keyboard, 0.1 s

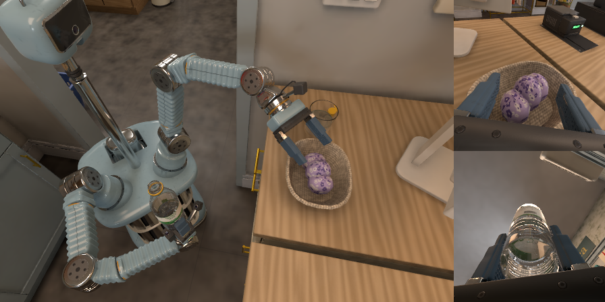R -158 610 213, 1 -100 0, -73 0 69, 58. L 198 514 340, 59 36 -72, -78 0 -63, 81. Camera 1542, -2 83 55, 100 3 0

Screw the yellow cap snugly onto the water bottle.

R> x5 L> d4 f6 s7 x3
